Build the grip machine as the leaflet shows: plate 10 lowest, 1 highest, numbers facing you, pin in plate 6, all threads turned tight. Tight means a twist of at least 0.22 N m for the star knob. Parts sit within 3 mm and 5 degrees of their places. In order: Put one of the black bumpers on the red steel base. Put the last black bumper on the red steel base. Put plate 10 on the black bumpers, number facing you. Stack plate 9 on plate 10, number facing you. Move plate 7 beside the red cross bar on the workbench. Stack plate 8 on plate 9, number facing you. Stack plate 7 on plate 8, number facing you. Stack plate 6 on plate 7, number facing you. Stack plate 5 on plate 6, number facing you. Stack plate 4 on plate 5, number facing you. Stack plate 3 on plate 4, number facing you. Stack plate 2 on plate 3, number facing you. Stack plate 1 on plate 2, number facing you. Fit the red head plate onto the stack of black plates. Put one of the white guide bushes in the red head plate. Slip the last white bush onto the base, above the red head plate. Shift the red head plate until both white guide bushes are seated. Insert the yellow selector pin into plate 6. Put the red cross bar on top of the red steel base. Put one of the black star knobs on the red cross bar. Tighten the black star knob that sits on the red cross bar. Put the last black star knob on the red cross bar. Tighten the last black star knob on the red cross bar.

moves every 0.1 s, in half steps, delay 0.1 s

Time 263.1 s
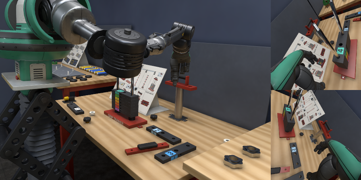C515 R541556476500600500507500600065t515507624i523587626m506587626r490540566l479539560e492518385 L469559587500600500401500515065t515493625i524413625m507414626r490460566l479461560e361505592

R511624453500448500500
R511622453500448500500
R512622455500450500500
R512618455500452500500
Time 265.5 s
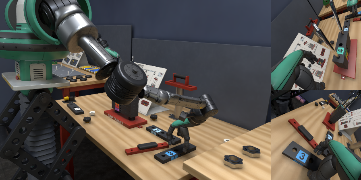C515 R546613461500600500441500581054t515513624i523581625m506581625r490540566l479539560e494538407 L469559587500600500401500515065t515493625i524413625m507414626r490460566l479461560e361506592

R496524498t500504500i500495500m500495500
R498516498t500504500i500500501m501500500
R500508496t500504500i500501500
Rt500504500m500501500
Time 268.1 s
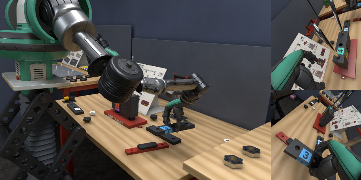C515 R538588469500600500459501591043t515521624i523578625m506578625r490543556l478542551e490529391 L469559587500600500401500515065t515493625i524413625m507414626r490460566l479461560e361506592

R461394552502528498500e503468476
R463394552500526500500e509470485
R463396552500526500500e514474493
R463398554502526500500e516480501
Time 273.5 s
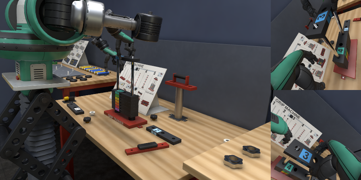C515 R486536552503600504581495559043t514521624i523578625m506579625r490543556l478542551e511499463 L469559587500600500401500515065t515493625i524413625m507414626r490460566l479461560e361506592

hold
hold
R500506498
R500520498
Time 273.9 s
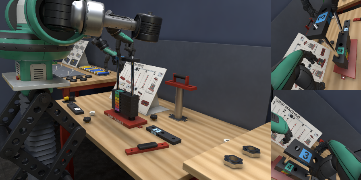C515 R486536552503600504581495559042t514521624i523578625m506579625r490543556l478542551e511500463 L469559587500600500401500515065t515493625i524413625m507414626r490460566l479461560e361506592

R498544498
R498562500e498524496
R498578498e496530494
R500580498e494534494
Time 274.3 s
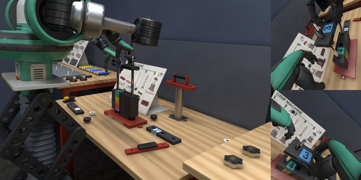C515 R486550552503600503581496559042t514521624i523579625m506579625r490543556l478542551e510505462 L469559587500600500401500515065t515493625i524413625m507414626r490460566l479461560e361506592

R498580498e494534494
R498580498e492534496
R498578498e490534497
R498574498e490532499
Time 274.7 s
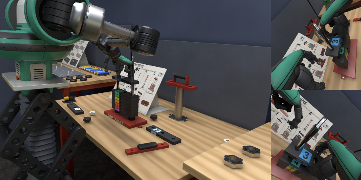C515 R487568552503600503581496559042t514521624i523579625m506579625r490543556l478542551e508513461 L469559587500600500401500515065t515493625i524413625m507414626r490460566l479461560e361506592

R498558498e490526499
R498542498e492518500
R498522498e496508500
R498516498t503526493i499485498m500486496e498506500
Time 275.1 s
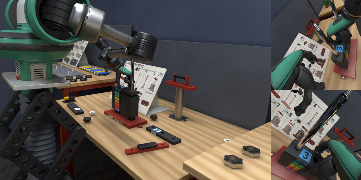C515 R487579552503600504581496559042t514521624i523579625m506579625r490543556l478542551e506518461 L469559587500600500401500515065t515493625i524413625m507414626r490460566l479461560e361506592

R498506498t501509499i500495500m500495499
Rt500499500i500501500m500501500
Rt500499500i500501500m500501500
Rt500498500i500501500m500501500
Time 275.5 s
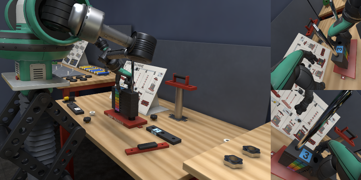C515 R486580552503600504581495559047t514519624i523581626m506581626r490543556l478542551e506518461 L469559587500600500401500515065t515493625i524413625m507414626r490460566l479461560e361506592

Rt500498500i500502500m500502500
Rt501493500i500505500m500505500r500499501l500499501
Rt501487500i500510500m500510500r500499502l500500503
R500500500t501490500i500507500m500506500r500498506l500499504
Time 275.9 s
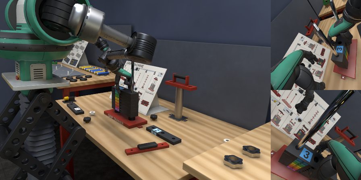C515 R486580551503600504581496559060t515512624i523587626m506587626r490542557l478541552e506518461 L469559587500600500401500515065t515493625i524413625m507414626r490460566l479461560e361506592

Rt500495500i500502500m500501500r500499504l501498506
Ri500497500m500497500r500499507
Ri500496500r500499505l500500502
Rr500499503l500500502
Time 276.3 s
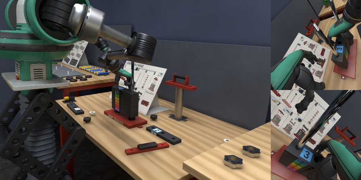C515 R486580552503600504581496559065t515507624i523587626m506587626r490540565l478540558e506518461 L469559587500600500401500515065t515493625i524413625m507414626r490460566l479461560e361506592

Rr500500501
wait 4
R502500500
hold
hold
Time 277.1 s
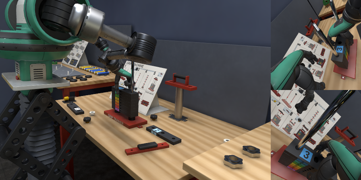C515 R487580552503600504581496559065t515507624i523586626m506587626r490540566l478540559e506518461 L469559587500600500401500515065t515493625i524413625m507414626r490460566l479461560e361506592

hold
R496488504
R490474507
R480458503
R468452496
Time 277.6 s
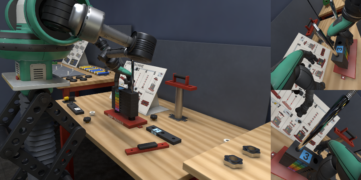C515 R484576552503600504581496559065t515507624i523586626m506587626r490540566l478540559e506517462 L469559587500600500401500515065t515493625i524413625m507414626r490460566l479461560e361506592

R453452481502498498500e502486508
R442458465i500501500m500501500e502488504
R445468445500500500500e506496492
R458478430e511500475
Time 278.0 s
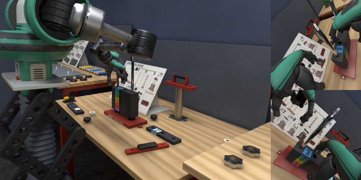C515 R474567546504600505580494559065t515507624i523587626m506587626r490540566l478540559e507515463 L469559587500600500401500515065t515493625i524413625m507414626r490460566l479461560e361505592

R487494411e523500447
R514502397e532496418
R544514395496500502500e534490394
R565524400e527484378
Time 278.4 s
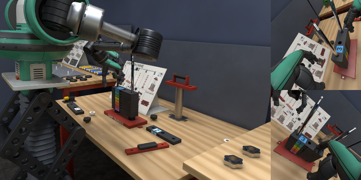C515 R475567526503600504580495559065t515507624i523587626m506588626r490540566l478540559e512514447 L469559587500600500401500515065t515493625i524413625m507414626r490460566l479461560e361506592

R583532413496502502500e519478371
R592538423494502502500e507476373
R596546433e496478386
R599552441e489480400
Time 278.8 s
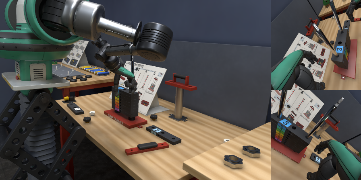C515 R493575509501600502581498559065t515507624i523587626m506588626r490540566l478540559e514509421 L469559587500600500401500515065t515493625i524413625m507414626r490460566l479461560e361505592

R599558449498500500500
R598562455498500502500
R596568459
R596570463498500500500
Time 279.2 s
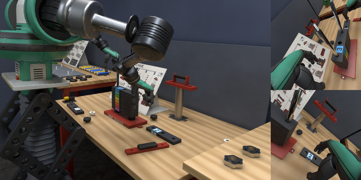C515 R513588500500600501581500559065t515507624i523587626m506588626r490540566l478540559e511508407 L469559587500600500401500515065t515493625i524413625m507414626r490460566l479461560e361506592

R591570471
R581568478e500508506
R561554485
R542536492
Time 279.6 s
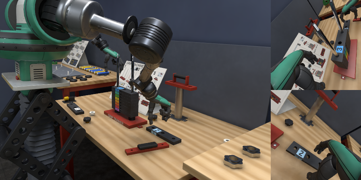C515 R530602494500600500581500559065t515507624i523587626m506588626r490540566l478540559e510509407 L469559587500600500401500515065t515493625i524413625m507414626r490460566l479461560e361506592

R520518497
hold
hold
hold
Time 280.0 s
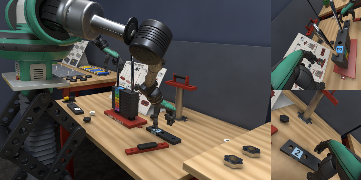C515 R533604494500600500581500558065t515507624i523587626m506588626r490540566l478540559e510510407 L469559587500600500401500515065t515493625i524413625m507414626r490460566l479461560e361506592

hold
R500508508
R503520516t500503500i500498500m500497500
R503534524t500505500i500496500m500495500
R504542528500502500500t500505500m500495500
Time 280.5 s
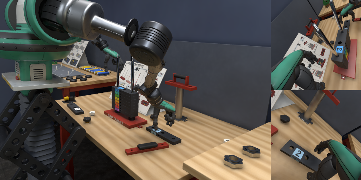C515 R534607496500600500581500558063t515508624i523586626m506586626r490540566l478540559e511512411 L469559587500600500401500515065t515493625i524413625m507414626r490460566l479461560e361506592

R499544522t500505500i500496500m500495500
R499538514t500504500i500496500m500495500
R498528504t500504500i500496500m500494500
R498518502t500504500i500495500m500499500
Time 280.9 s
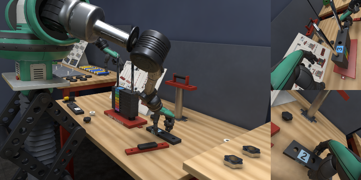C515 R534615500500600500582500558051t515514624i523581626m506580626r490540566l478540559e511518417 L469559587500600500401500515065t515493625i524413625m507414626r490460566l479461560e361506592

Rt500504500i501500500
R498506498t500504500i500501500
R498502498t500504500
Rt501510498i499492499m500492498r500500499l501500499
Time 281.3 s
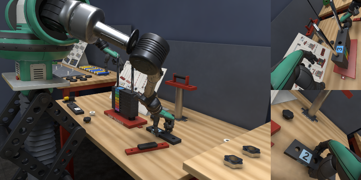C515 R534617500500600500582500558048t515518624i524581626m506581626r490540566l478540559e510519417 L469559587500600500401500515065t515493625i524413625m507414626r490460566l479461560e361506592

Rt502523494i499485497m500486496r500500497l501500498
Rt503533490i499479496m500480494l501500497
Ri499481497r500500497
Rt504533490i498480497m499481495r500500497l501500498
Rt504533489r500500497l500500498
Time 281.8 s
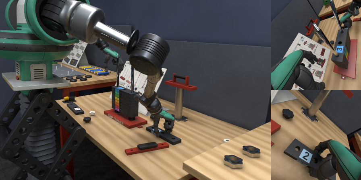C515 R534617500500600500582499558043t515520624i524578625m507578625r490540562l479540556e510519417 L469559587500600500401500515065t515493625i524413625m507414626r490460566l479461560e361506592

Rt504534489i498481496r500500497l500500498
hold
Rr500501497l500501498
hold
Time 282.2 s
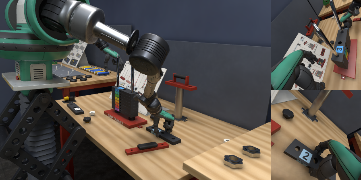C515 R534617501501600501582499558043t515520624i524578625m506578625r490540559l479540553e510519417 L469559587500600500401500515065t515493625i524413625m507414626r490460566l479461560e361506592

R498490500
R498482500r500501499l500501498
R500466500e508476494
R502448502500500500500
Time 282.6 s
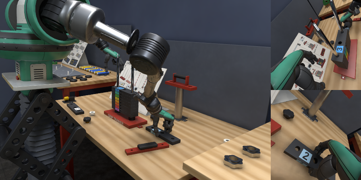C515 R533615500500600500582500558043t515519624i524578625m506578625r490541557l478541551e511517416 L469559587500600500401500515065t515493625i524413625m507414626r490460566l479461560e361506592

R498430504r499501499
R492412504
R486396509
R482388509
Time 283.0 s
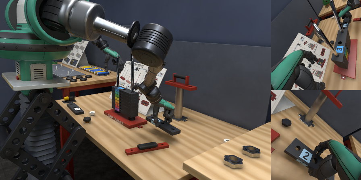C515 R532599501500600500582500558043t515519624i524578625m506578625r490542556l478542551e512510411 L469559587500600500401500515065t515493625i524413625m507414626r490460566l479461560e361506592

R476384507e503454476
R474380507e503452480
R472378508e501456482
R472378508e499462484
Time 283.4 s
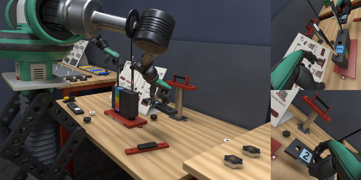C515 R527577502500600500582500558043t515519624i524578625m506578625r490542556l478542551e512501406 L469559587500600500401500515065t515493625i524413625m507414626r490460566l479461560e361506592

R470376508e499460488
R470376506e499460490
R470378508e500466498
R468380510e502464508
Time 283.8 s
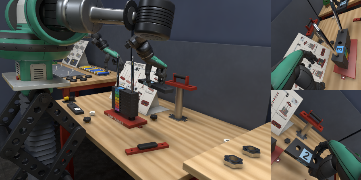C515 R521553503500600500581500558043t515519624i524578625m506578625r490542556l478542551e512494404 L469559587500600500401500515065t515493625i524413625m507414626r490460566l479461560e361505592

R467378516e507460520
R465382522e511462525
R464386532e514458541
R460390542500500502500e515452559
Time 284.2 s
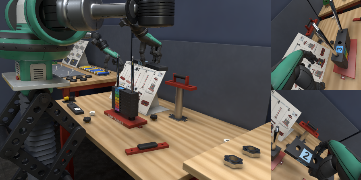C515 R514530507500600500581500558043t515519624i524578625m506578625r490542556l478542551e514486409 L469559587500600500401500515065t515493625i524413625m507414626r490460566l479461560e361506592

R459406556e514454575
R458424568e513460587
R454452581e509472600
R453472589e504476602
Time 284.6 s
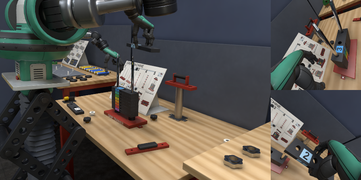C515 R505516521500600499581501558043t515519624i524578625m506578625r490542556l478542551e516478427 L469559587500600500401500515065t515493625i524413625m507414626r490460566l479461560e361506592

R453498589e496486604
R454516581e491494593
R458530566e490506577
R467528552e489510561
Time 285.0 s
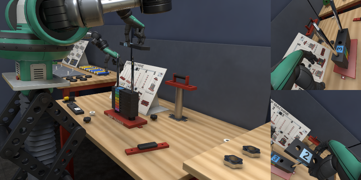C515 R496519538500600499581501558043t515519624i524578625m506578625r490542556l478542551e515477447 L469559587500600500401500515065t515493625i524413625m507414626r490460566l479461560e361506592

R476522533e492510540
R483516519e493506526
R490504509e498500508
Re498498504
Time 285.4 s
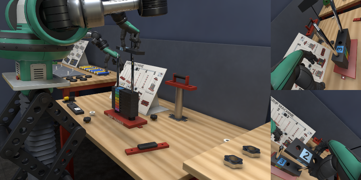C515 R492524543500600499581501558043t516519624i524578625m506578625r490542556l478542551e514478454 L469559587500600500401500515065t515493625i524413625m507414626r490460566l479461560e361505592

hold
hold
Rt502535488m499483495r500501500
R498492500
R492494506500498498500
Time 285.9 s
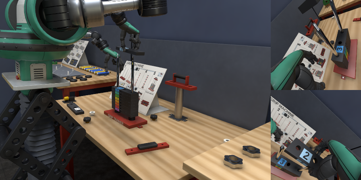C515 R492524543500600499581501558043t515520624i524578625m506578626r490543556l478542551e514478454 L469559587500600500401500515065t515493625i524413625m507414626r490460566l479461560e361505592

R487498515498498496500
R477502525498496492500
R472506534497496490500
R474508533497496490500
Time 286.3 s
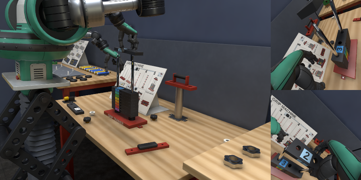C515 R489526548504600498580498560043t515520624i524578625m506578626r490543556l478542551e511478461 L469559587500600500401500515065t515493625i524413625m507414626r490460566l479461560e361505592

R479510525498498492500
R489514511
R494518502e496504508
R498522498e500506502
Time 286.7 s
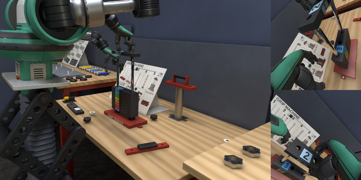C515 R487530552508600496579496561043t515520624i524578625m506578626r490543556l478542551e509479466 L469559587500600500401500515065t515493625i524413625m507414626r490460566l479461560e361505592

R498520498e500508502
R498516498e500508502
R498508498e500502500
hold
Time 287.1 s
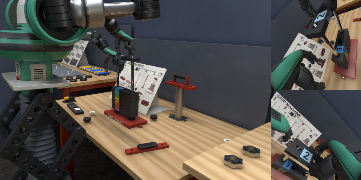C515 R486535552508600496579496561043t515520624i524578625m506578626r490543556l478542551e509481466 L469559587500600500401500515065t515493625i524413625m507414626r490460566l479461560e361506592

R500494498
hold
hold
R498492500
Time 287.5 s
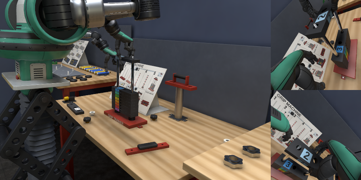C515 R487536552508600496579496561043t515520624i524578625m506578626r490543556l478542551e509481466 L469559587500600500401500515065t515493625i524413625m507414626r490460566l479461560e361505592

hold
R498500500
R498514498
R498536498498500498500
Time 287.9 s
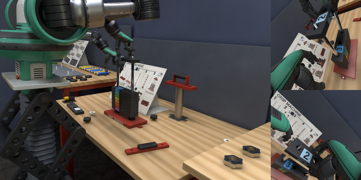C515 R487537552508600496579496561043t515520624i524578625m506578626r490543556l478542551e509482466 L469559587500600500401500515065t515493625i524413625m507414626r490460566l479461560e361505592

R498558498
R498574500500500498500e498534508
R498584498500500498500e495536512
R496586498500500496500e493538514
